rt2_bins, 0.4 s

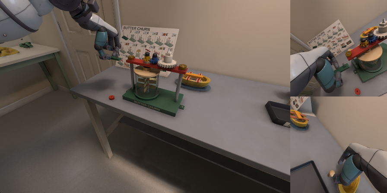R 938 -378 99, 0 -1 -100, 87 50 0, 24, tips 22 27 153, 22 89 154, 9 54 92. L 648 403 193, 1 1 -100, -100 -2 -1, 4, tips 25 -40 133, 27 -73 135, 9 -56 79. Base. Camera 261 40 372, 71 36 -61, 45 -89 0

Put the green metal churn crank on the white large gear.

0 128 128 128 128 128 128 202 128 128 128 128 128 128 128 128 128 137 42 162 128 127 129 255 128 128 128 128 128 128 128 128 128 128 128 128
